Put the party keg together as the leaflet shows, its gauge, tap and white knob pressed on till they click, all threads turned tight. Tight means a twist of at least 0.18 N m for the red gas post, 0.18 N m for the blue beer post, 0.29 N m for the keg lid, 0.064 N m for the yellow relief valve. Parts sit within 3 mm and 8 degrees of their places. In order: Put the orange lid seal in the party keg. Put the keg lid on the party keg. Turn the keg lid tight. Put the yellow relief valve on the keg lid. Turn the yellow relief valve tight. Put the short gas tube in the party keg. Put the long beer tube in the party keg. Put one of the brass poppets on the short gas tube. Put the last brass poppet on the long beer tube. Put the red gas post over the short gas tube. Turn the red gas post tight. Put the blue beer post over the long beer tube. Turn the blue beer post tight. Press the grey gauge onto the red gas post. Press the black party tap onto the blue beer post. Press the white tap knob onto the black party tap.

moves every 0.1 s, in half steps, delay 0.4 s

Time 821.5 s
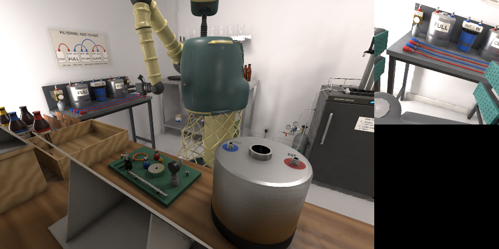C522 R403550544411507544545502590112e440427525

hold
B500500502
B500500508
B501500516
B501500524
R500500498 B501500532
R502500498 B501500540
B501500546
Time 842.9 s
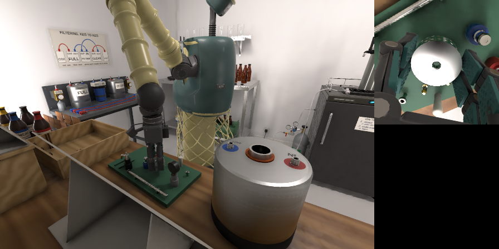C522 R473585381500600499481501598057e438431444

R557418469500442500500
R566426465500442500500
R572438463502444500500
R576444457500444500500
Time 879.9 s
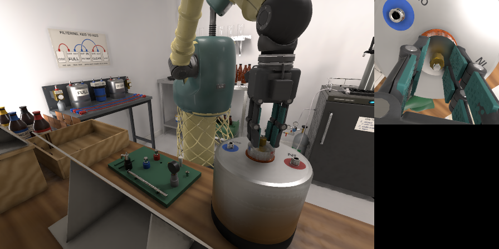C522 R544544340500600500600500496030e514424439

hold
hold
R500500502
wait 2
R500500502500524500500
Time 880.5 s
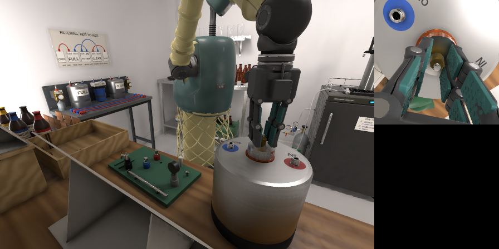C522 R544544340500600500600500496013e513424439

R500500502500568500500
R502500502500598500500
R502500502500608500500
R502500502500608500500
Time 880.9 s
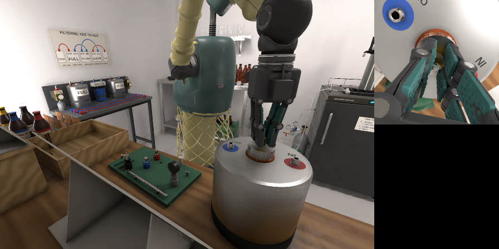C522 R544544340500600500599500489013e515424439

R502500502500610500500
R502500502500608500500
R502500502500610500500
R502502504500610498500
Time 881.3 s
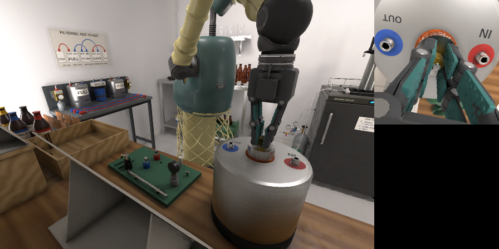C522 R544544340500600500564500423013e530426443

R502502504500610498500
R502502504500584500500
R502502504500540500500
R502502504500512500500
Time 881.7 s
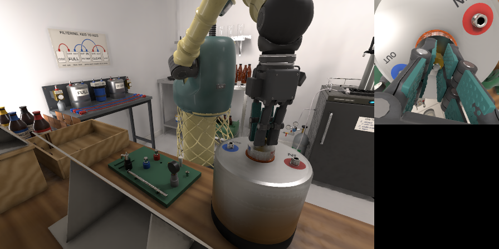C522 R544544340500600500498500400013e541429446

hold
hold
R502500500500500500500
hold
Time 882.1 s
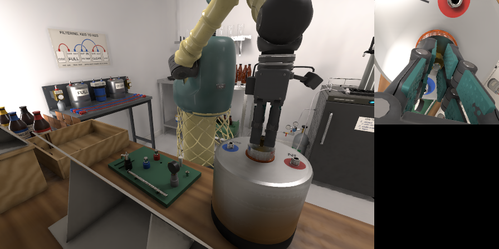C522 R543544340500600499451499413013e551433448

hold
hold
R500500500500500500500
hold
hold
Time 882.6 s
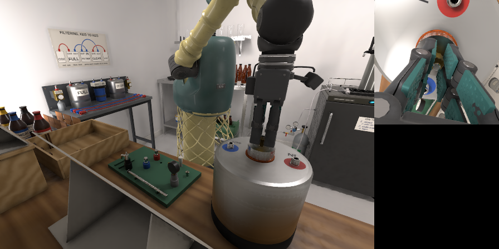C522 R543544340500600500451500413013e551434448

hold
R500500500500500500510
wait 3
R502498502500488500500
R502498502500448500500
R500500502500410502500
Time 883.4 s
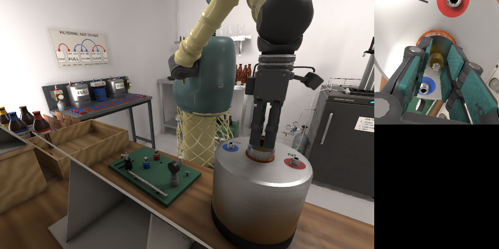C522 R543544339500600500451500413023e551434448

R498500502500392502500
R500498500500384500500
R500496498500382500500
R498498500500382500500
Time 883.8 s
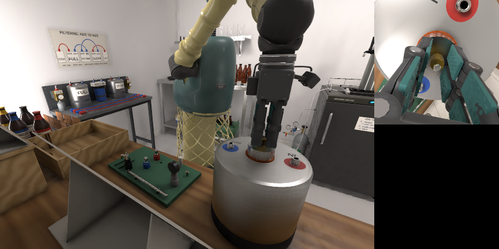C522 R544544340500600500485500401023e546431447

R500500502500382500500
R500498500500382500500
R500498500500382500500
R500500500500382502500
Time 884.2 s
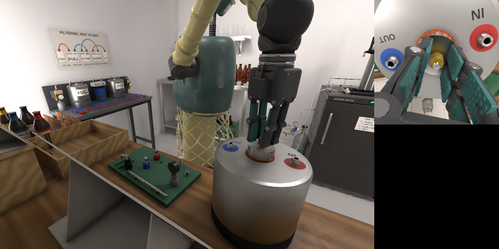C522 R544544340500600500558500418023e534427444

R500500502500380502500
R500500502500380500500
R498500500500382500500
R498500500500382500500
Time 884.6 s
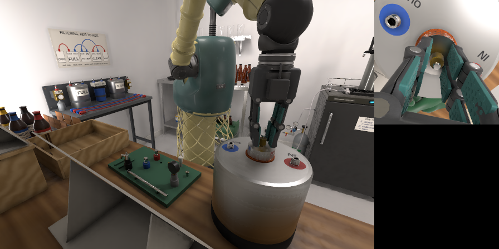C522 R544544340500600500600500493023e517424439

R500500500500382500500
R500500500500382500500
R500500502500384502500
R500500502500382502500e431536473
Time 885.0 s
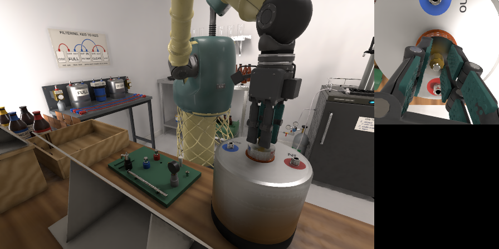C522 R543544340500600500567500574023e500426434

R500500502500382500500
R500500500500382500500
R500500500500382500500
R502500500500386500500
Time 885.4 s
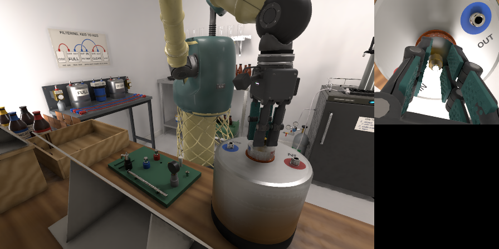C522 R544544340499600500485500599023e485431429

R502500500502388500500
R500500502500386502500
R500502502500388502500e463540482
R500500502500392500500
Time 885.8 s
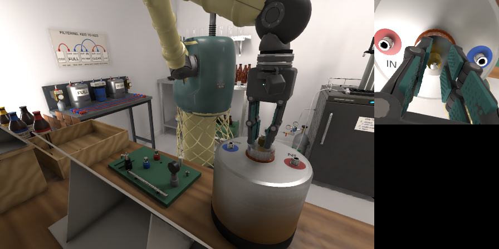C522 R544544340500600499414500551023e471439424

R500500500500418500500
R500500500500460500500
hold
hold
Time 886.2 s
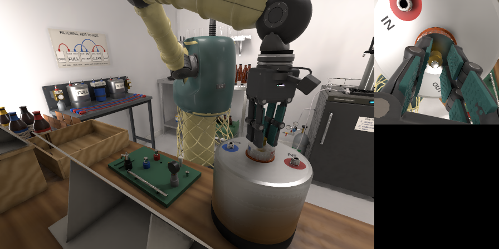C522 R544544340500600500405499469023e463448420

hold
R500500500500500500484
hold
hold
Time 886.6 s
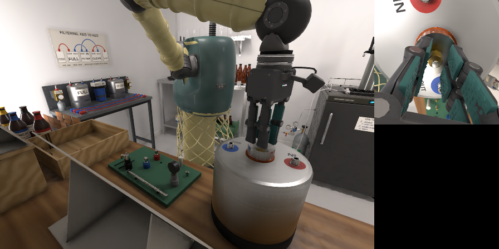C522 R544544340500600500417500445023e460451419

hold
R496498502500524500500
R496500502500568500500
R498500502500600500500e526470511
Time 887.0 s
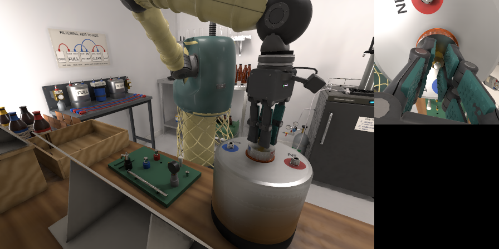C522 R544544340500600500417500444013e460451419

R498500500500610500500
R496500500502614500500
R496500500500616500500
R496500500500616502500
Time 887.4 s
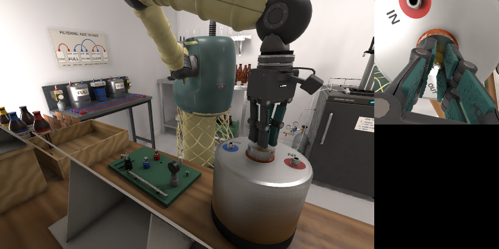C522 R544544340500600500403500474013e462449420

R496500500500618502500
R496500500500620500500e551464522
R496500502500622500500
R496500502500622502500
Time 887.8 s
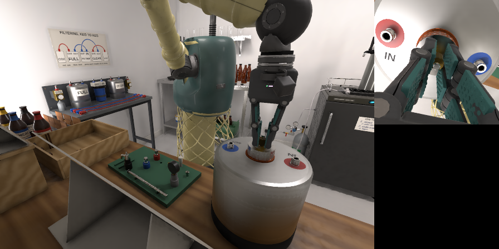C522 R544544340501600500416501554013e469441423

R496500502502622502500
R498500502502620502500
R498500502500620502500
R498500502500620502500
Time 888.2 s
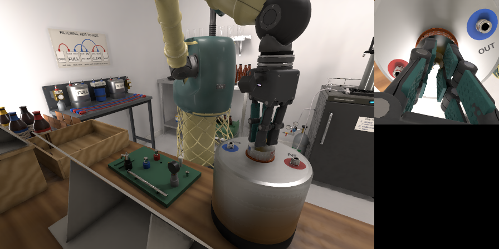C522 R544545340501600500501500600013e484432429

R498500502502620500500
R498500502502620500500
R498500502500620500500
R500500502500620500500e579496524
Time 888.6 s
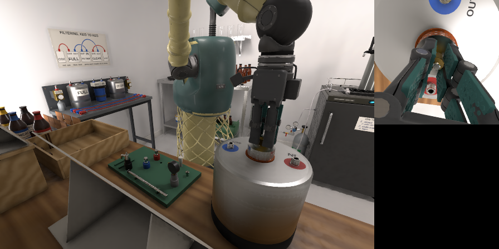C522 R544545340500600499571500571013e496427433

R500500502502622500500
R500500502502622500500
R500500502500620500500
R500500502500620500500
